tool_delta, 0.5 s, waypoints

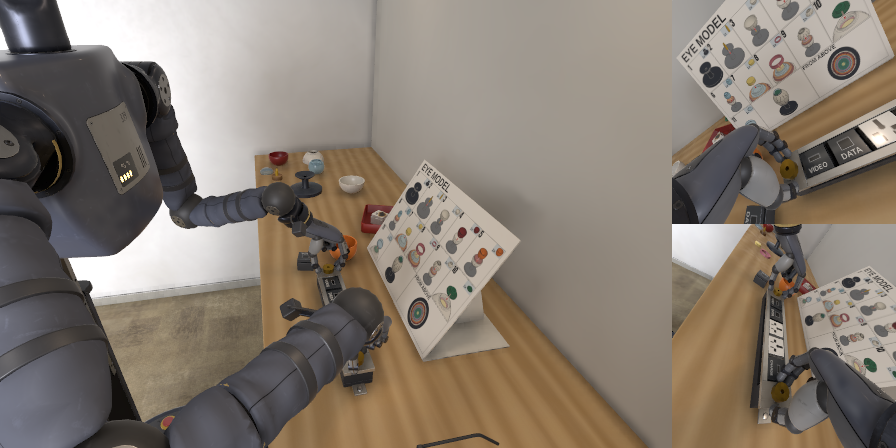R 34 550 489, 0 100 -1, 23 1 97, 33, tips 15 22 124, 23 71 125, 6 71 125, -10 40 63, -22 39 56. L -22 549 770, 1 100 0, -94 1 -33, 34, tips 15 -22 124, 24 -71 125, 6 -72 125, -10 -40 64, -21 -39 59. Base. Camera 610, 0 49 87, 100 1 0

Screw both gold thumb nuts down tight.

R499500499499500429486t500509499i500493499m500493499r500500502l501500502 L500501500500499429488t501493499i500506500m500506500r500500502l500500500 B500500500
